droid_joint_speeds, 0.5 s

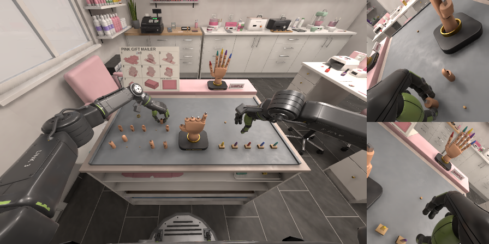R joints 86 68 -82 125 -121 74 -120, 459 -260 145, -1 0 -100, 100 0 -1, 38, tips 15 21 124, 24 73 126, 6 73 125, -10 40 66, -22 39 59. L joints 79 22 -86 46 117 -65 -69, 613 117 34, 1 0 -100, -14 99 0, 17, tips 15 -29 125, 24 -61 126, 6 -61 126, -10 -40 66, -22 -39 59. Torso joints 412. Base. Head -1 46. Camera 104 -2 542, 70 -1 -72, -2 -100 0

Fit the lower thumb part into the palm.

[0.00, 0.00, 0.00, 0.00, 0.00, 0.00, 0.00, 0.61, 0.000, 0.000, 0.000, 0.000, 0.000, 0.000, 0.000, 0.000, 0.000, 0.000, 0.000, 0.000, 0.000, 0.000, 0.000, 0.00, 0.00, 0.00, 0.00, 0.00, 0.00, 0.00, 1.00, 0.006, -0.056, -0.029, -0.006, 0.036, -0.016, -0.002, 0.034, -0.018, 0.000, 0.000, -0.009, 0.002, 0.000, -0.006, 0.000, 0.000, 0.000, 0.000, 0.00, 0.00]
